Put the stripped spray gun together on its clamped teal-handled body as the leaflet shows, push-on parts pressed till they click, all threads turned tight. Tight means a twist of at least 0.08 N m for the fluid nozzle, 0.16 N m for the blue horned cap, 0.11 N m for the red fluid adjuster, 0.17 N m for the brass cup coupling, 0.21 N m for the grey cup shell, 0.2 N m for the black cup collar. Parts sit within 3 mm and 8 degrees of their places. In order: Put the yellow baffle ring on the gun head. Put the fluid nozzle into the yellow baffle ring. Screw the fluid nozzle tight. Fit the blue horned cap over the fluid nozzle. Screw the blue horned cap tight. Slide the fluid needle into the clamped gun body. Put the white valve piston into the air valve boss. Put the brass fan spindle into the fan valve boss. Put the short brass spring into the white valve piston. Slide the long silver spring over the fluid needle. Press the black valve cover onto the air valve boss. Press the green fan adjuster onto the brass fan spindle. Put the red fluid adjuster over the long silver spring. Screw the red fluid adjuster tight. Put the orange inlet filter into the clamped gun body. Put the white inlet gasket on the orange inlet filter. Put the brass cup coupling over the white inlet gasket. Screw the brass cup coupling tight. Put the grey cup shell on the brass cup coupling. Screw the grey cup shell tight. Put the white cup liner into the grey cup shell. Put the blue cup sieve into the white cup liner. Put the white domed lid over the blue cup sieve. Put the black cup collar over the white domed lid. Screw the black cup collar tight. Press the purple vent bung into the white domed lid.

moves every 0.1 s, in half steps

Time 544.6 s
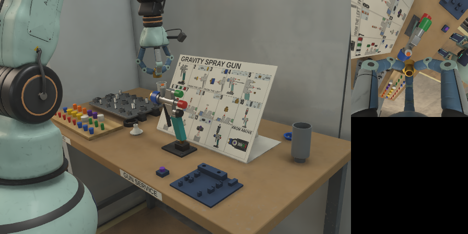C520 R482559508499600500428500430022t500480632i516510632m484509632e443455442

R517510499
R504512501
R500510500
R499506499
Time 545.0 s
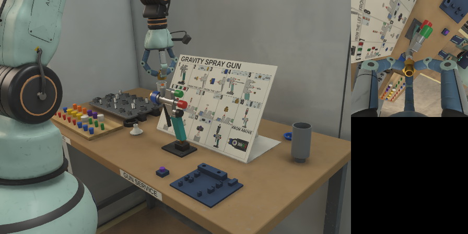C520 R484561507500600500428500430022t500480632i516510632m484509632e445456443

hold
hold
hold
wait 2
R501510501503500500500
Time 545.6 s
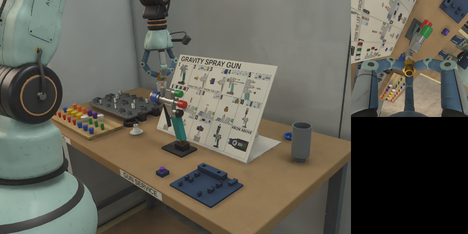C520 R484562507500600500428500430022t500480632i516510632m484509632e445456443

R503520500
R501524499
R500522500
R500520500501500499500
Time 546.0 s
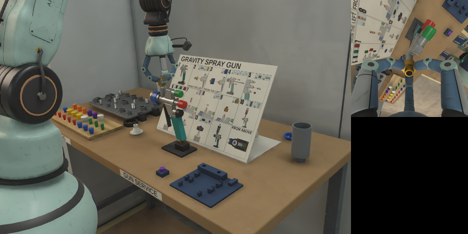C520 R484567507500600501428501430022t500480632i516510632m484509632e446457445

R500518500
R500512500i491494494m511495493
hold
hold
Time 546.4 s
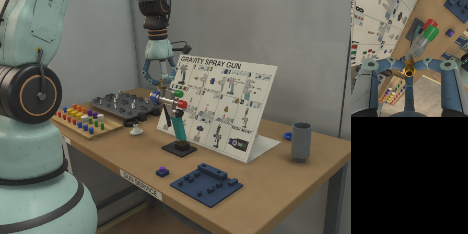C520 R484569507501600502428502430022t500481631i516510631m484509632e446457445

R501502501500546500500
R501502501500592500500
R501502501500608500500
R501502501500612500500
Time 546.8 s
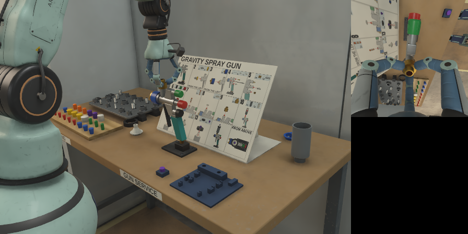C520 R484569508502600501403502476022t500481631i517509631m484509632e446457445

R501502501501612501500
R500502500501610501500
R501502499500612500500
R500502500500610500500
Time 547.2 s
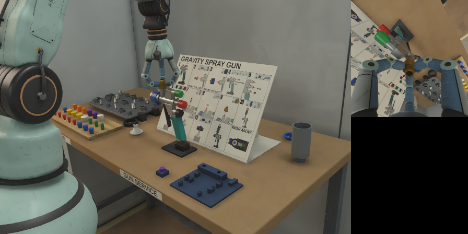C520 R484569508502600501418501557022t500481631i517509631m484509632e446457445

R500502500500608500500
R501502499500610500500
R500502500500608500500
R500502500500610500500
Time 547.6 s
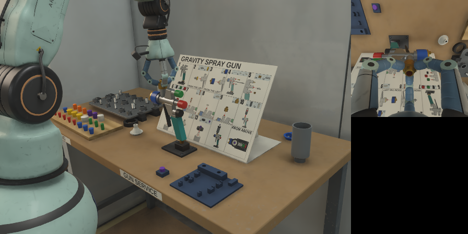C520 R484569508502600499487501599022t500480631i517509631m484509632e446458446

R500502500501610501500
R500502500500610500500
R500502500500610500500
R500502500501608499500
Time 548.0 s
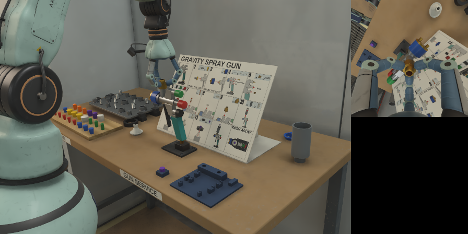C520 R484569507501600498564501577022t500480631i517509631m484509632e447458447

R500502500501610499500
R500502500500610500500
R500502500500608500500
R500502500500610500500
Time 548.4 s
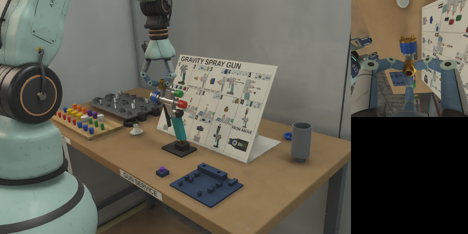C520 R484569507500600498600500504022t500480631i517509631m484509632e447458447

R500502500500610500500
R501502501500610500500
R501502501501610499500
R501502501501610499500
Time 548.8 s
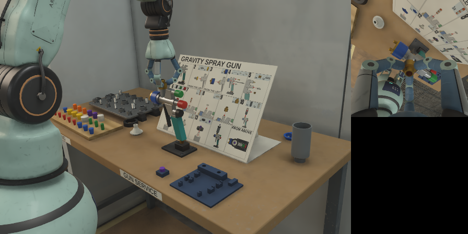C520 R484569507499600499570500429022t500480631i517509631m484509632e447458446

R501502501500610500500
R501502501500610500500t500504498i492496496m508496495
R501502501500608500500t500501500i497499499m503498499
R501502501500596500500t500499500i501500500m499500500
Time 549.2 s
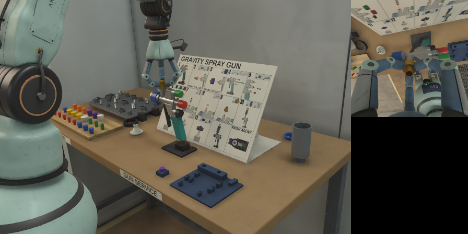C520 R484569507499600501496501400023t500480631i517509631m484509632e447458446

R501502501500516500500t500497500i503501500m498501500
R501500501499430499500t500495500i504502500m496502500
R501498501499392499500
R500498500500384500500t500498500
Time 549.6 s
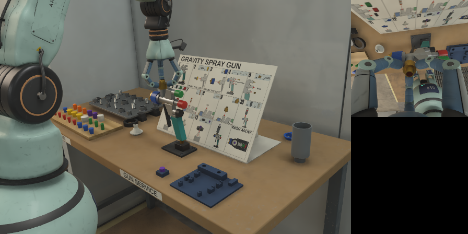C520 R484569508500600500524500403031t500475632i520511632m480511632e447458446

R500498500501382499500i501501500m498502500
R500498500501382499500
R500498500500382500500t500499501i501501501
R500498500500382500500i501501501
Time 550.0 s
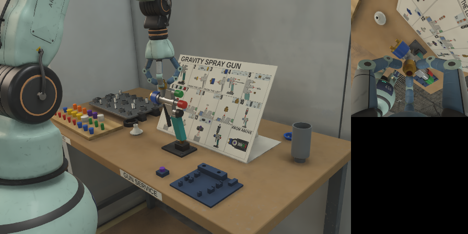C520 R484569508500600500591500458034t500475632i521512632m478513632e446458446

R500500500500386500500
R500500500500384500500
R500500500500384500500
R500500500500384500500
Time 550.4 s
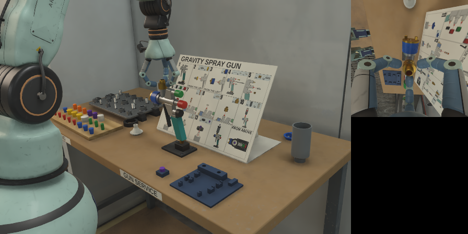C520 R484569508500600500591500542035t500474633i522513632m478513632e446457446

R500500500500384500500
R500500500499384499500
R500500500499386499500
R500500500500384500500
